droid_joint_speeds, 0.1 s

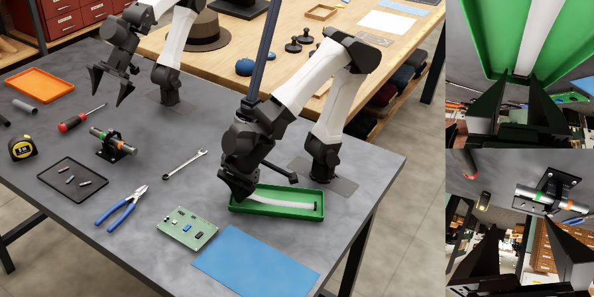R joints 8 -37 136 38 95 -24, 312 -298 994, 69 1 -72, -37 87 -34, 75. L joints 21 -14 142 29 73 -34, 280 185 879, 24 -41 -88, 86 52 -1, 37. Camera 965 705 1704, -60 -51 -62, -65 76 0

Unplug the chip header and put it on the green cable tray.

[0.00, 0.00, 0.00, 0.00, 0.00, 0.00, 0.00, 0.00, 0.00, 0.00, 0.00, 0.00, 0.00, 0.40]
